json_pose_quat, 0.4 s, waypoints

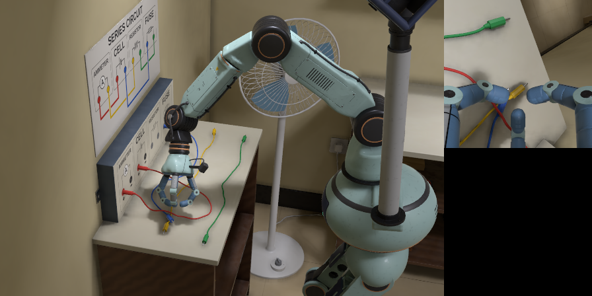R 491 240 66, -9 58 -81, 80 52 29, 24, tips 0 -20 132, 17 10 133, -17 10 133. Base. Camera 86 1525 1122, 18 -82 -54, -97 -22 2
{"arm": {"position": [0.491, 0.240, 0.066], "rotation": [0.177, -0.418, -0.854, -0.255], "gripper": 0.024, "thumb": [0.000, -0.020, 0.132], "index": [0.017, 0.010, 0.133], "middle": [-0.017, 0.010, 0.133]}, "base": [0.000, 0.000, 0.000]}

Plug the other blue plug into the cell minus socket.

{"arm": {"position": [0.490, 0.234, 0.054], "rotation": [0.196, -0.325, -0.897, -0.226], "gripper": 0.025, "index": [0.018, 0.010, 0.132]}}
